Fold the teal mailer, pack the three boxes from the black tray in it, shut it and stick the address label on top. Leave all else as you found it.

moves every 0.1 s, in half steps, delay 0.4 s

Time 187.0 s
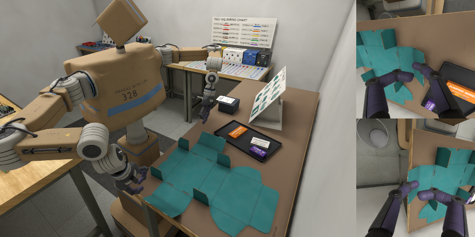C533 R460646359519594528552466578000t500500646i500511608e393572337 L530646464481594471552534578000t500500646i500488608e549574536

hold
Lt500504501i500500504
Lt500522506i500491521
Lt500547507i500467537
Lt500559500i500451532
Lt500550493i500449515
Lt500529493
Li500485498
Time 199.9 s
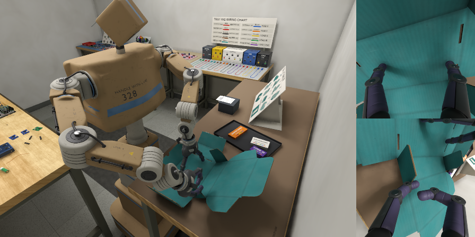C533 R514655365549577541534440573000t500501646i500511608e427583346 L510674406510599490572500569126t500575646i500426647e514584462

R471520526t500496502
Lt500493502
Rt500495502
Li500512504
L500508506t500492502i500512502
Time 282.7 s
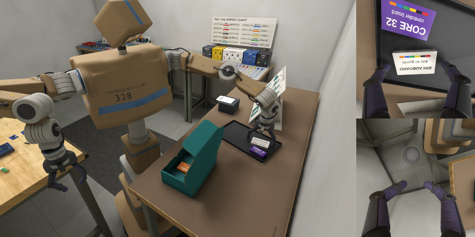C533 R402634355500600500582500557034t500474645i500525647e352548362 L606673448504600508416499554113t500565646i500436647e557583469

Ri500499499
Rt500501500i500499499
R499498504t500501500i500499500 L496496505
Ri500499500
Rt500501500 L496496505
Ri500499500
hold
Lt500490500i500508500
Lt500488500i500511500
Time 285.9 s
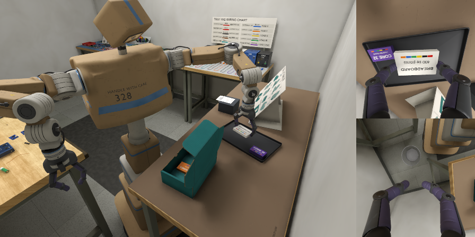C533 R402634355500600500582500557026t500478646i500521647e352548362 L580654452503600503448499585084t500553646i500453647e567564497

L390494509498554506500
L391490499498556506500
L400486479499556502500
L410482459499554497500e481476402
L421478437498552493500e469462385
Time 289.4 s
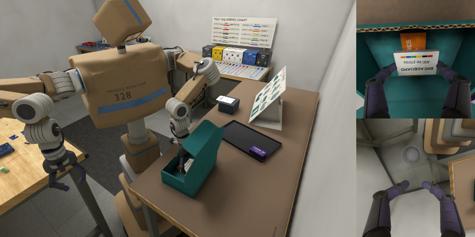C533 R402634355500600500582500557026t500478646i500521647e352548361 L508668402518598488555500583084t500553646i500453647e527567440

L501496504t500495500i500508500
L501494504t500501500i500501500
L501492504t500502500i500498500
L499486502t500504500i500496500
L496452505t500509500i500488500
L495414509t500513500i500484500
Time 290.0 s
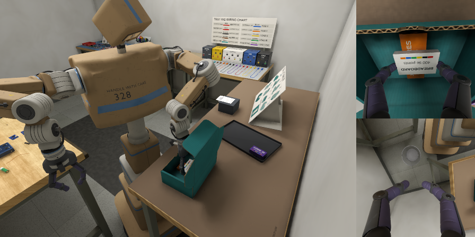C533 R402634355501600500582500557026t500478646i500521647e352548361 L508669403517598488555500583085t500554646i500452647e527568439

L501398523501500503500t500507500i500488500
L510408541503500503500
L528440565505500506500e549452543
L542472585506500508500e566472556
L549492597507500511500
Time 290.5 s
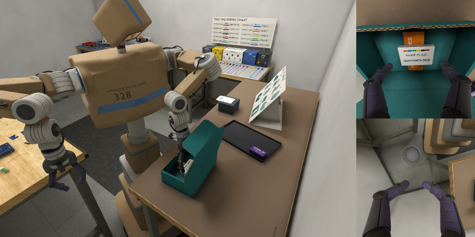C533 R402634355501600500582499557026t500478646i500521647e352547361 L507655404517598488555501583115t500567646i500436647e530559442

L552498600509500511500
L552500600510500509500
L553502598510502509500
L553510597510506509500
L557516591509508511500e554514601
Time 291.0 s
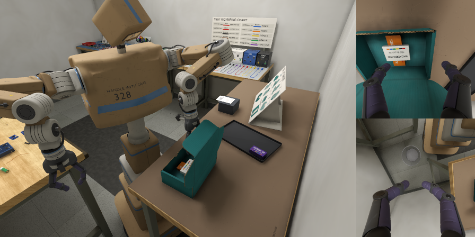C533 R402634355501600500582499557026t500478646i500521647e352548361 L517647424510599492556501583115t500566646i500435647e547552457

L565522588507510511500
L571522575506512508500
L585522550503512503500
L596516520501512498500
L600510490496510492500
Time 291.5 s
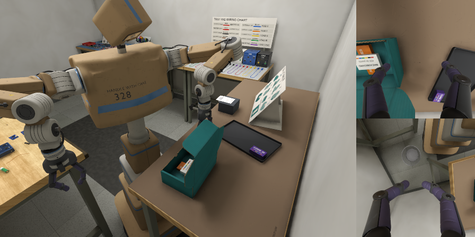C533 R402634355501600500582499557026t500478646i500521647e352548361 L530650446502600498559500581115t500566646i500435647e560554477

L598504470493508489500
L595502457491508489500
L596500455489508488500
L596500455489508488500
L596502455489508488500
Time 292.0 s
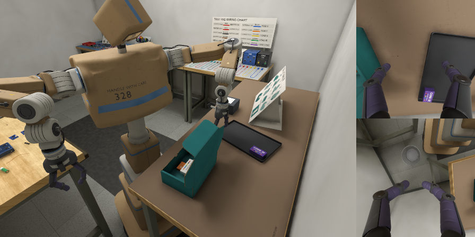C533 R402634355500600500582500557026t500478646i500521647e352548361 L555655451502600497567501574115t500566646i500435647e567560498

L592502454489508488500
L595500452488508486500
L595500452488508486500
L590500455489508488500
L556498467
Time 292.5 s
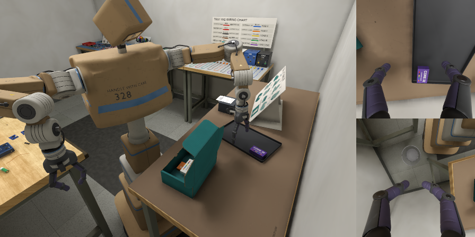C533 R402634355500600500582500557026t500478646i500521647e352548361 L578656441508599490572501570115t500566646i500435647e567561496

L519496485
hold
L496496499499500497500
hold
hold
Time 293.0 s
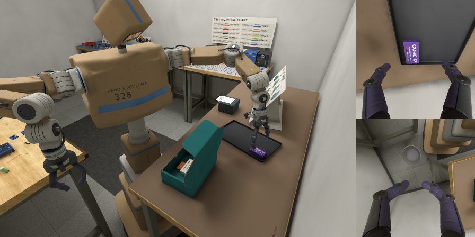C533 R403634355500600500582500557026t500478646i500521647e352548361 L598657431515597482575500566115t500566646i500435647e566565488

hold
hold
L496496501
L494496500
hold
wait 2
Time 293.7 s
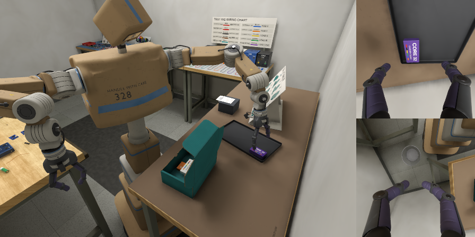C533 R402634355500600500582500557026t500478646i500521647e352548361 L598657431516597482575500566115t500566646i500435647e566565488

L497500501t500488500i500511500
L497504501
L497508501t500490499i500510499
L497508501t500495500i500510500
L497506501t500496500i500511500
L497504501t500496500i500512500
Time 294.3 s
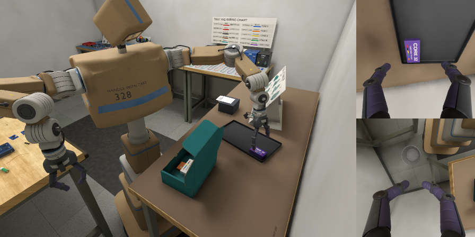C533 R402634355500600500582500557026t500478646i500521647e352548361 L598657430516597482575500566109t500563647i500438647e566565488

L497506501t500493500i500511500
L497506501t500492500i500505500
L497506501t500492500i500504500
L497506501t500492500
L497508501t500499500i500508499
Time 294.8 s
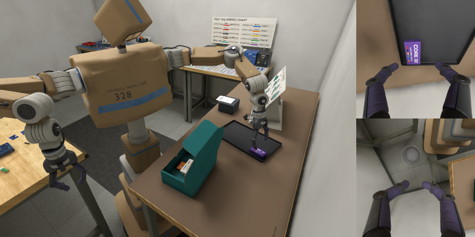C533 R402634355500600500582500557026t500478646i500521647e352548361 L598659430516597482575500566079t500551646i500456647e565566488

L497506501t500491499i500520497
L497506501500502500500t500496499i500505499
L497506501t500499500i500493501
L497506501
L497506501i500493501
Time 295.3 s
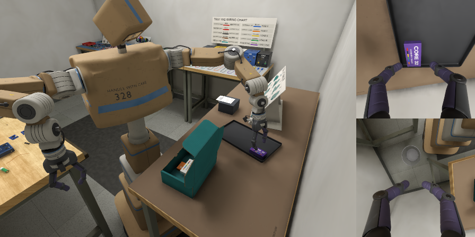C533 R402634355500600500582500557026t500478646i500521647e352548361 L597662430516597482575500566060t500540646i500464647e565568487

L497506501
L498508499
L498510499
L497514501
L497520501
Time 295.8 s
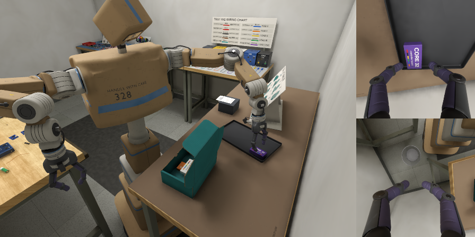C533 R402634355500600500582500557026t500478646i500521647e352548361 L597664430516597482576500565057t500537646i500464647e565569486

L497524501
L501518504
L505512510
L507508511
L506510508
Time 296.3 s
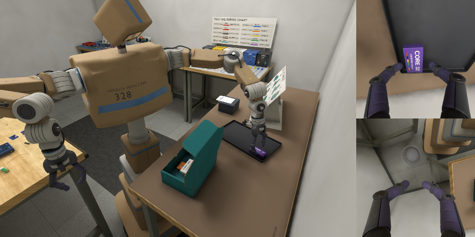C533 R402634355500600500582500557026t500478646i500521647e352548361 L597668430516597482576500565058t500537646i500463647e565572485

L503506505
hold
hold
Lt500494500i500506500
Lt500488500i500512500
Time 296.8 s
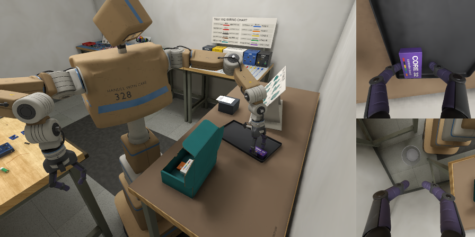C533 R402634355500600500582500557026t500478646i500521647e352548361 L599673431516597482576500565058t500537646i500463647e565574485

Lt500488500i500512500
Lt500488500i500512500
Lt500499500i500501500
Lt500497499i500507498
Lt500493497i500513496
Lt500490496i500516495
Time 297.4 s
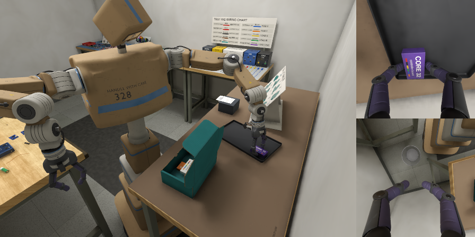C533 R402634355500600500582500557026t500478646i500521647e352548361 L599673431515597482576500565040t500527646i500471647e565575485

Li500515496
Lt500490497i500516496
Lt500493499i500511498
Lt500496499i500507499
L497490501
L497452503
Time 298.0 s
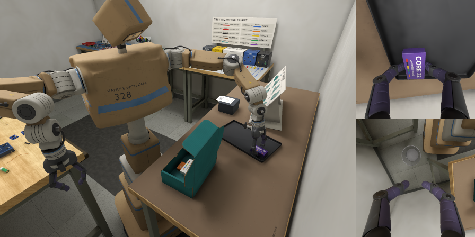C533 R402634355500600500582500557026t500478646i500521647e352548361 L599673431516597482576500565037t500525645i500472646e565575485

Re503500499 L490412505e507444519
L463406518503498503500t500494499i500508498e504436526
L433430531506494508500t500493499i500510498
L411460541510492509500t500492498i500511497
L400480546511492512500t500492498i500513497
